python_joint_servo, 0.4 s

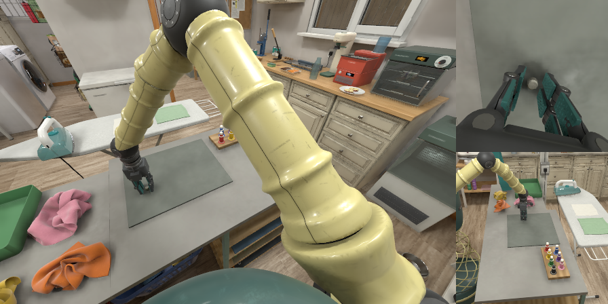R joints 129 -10 33 96 -32 -39 58, 692 142 31, 1 0 -100, -5 -100 0, 31. Torso joints 568. Base. Camera 129 -31 626, 71 -28 -65, -37 -93 0
arm.servo_j([2.253, -0.170, 0.579, 1.683, -0.566, -0.686, 1.011])
arm.gripper.move(0.031)
torso.move(0.568)
base.move(0.000, 0.000, 0.000)

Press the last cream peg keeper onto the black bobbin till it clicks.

arm.servo_j([2.252, -0.171, 0.578, 1.684, -0.567, -0.683, 1.012])
